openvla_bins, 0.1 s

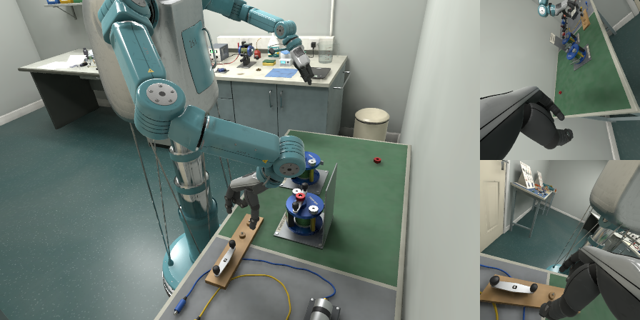R 2 141 796, -9 92 37, -68 -33 65, 46, tips 16 5 124, 15 89 125, 6 44 75. L 277 -326 1303, 41 72 56, -25 -50 83, 11, tips 16 -28 124, 16 -65 125, 6 -43 74. Base. Camera 656, -9 -84 -53

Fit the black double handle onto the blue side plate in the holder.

123 135 125 125 115 121 123 128 128 128 128 128 128 128 128 128 128 128 128 128 128 128 29 128 128 128 128 128 128 128 128 128 128 128 128
